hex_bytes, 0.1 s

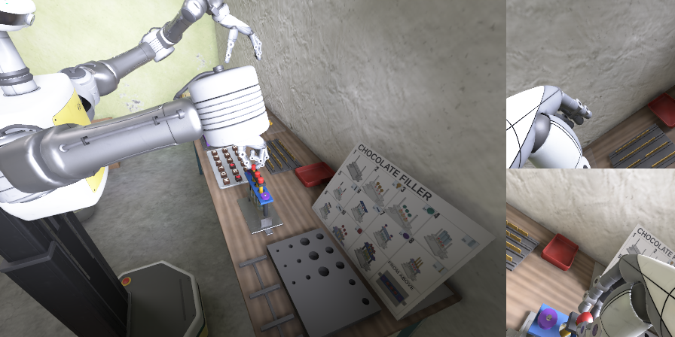R -19 493 681, 3 100 -1, 98 -3 21, 10, tips 16 36 134, 26 62 136, 7 62 135, -12 47 60. L -47 225 990, 0 100 0, -94 0 -33, 104, tips 9 10 133, 25 -112 135, 6 -113 135, -11 -113 131. Base. Camera 697, -2 60 80, 100 4 0

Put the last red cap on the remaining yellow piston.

800803815800800800FFF80080080080080080080380F802800800800800800800800800800000800800800800800800800800800800800800800800800
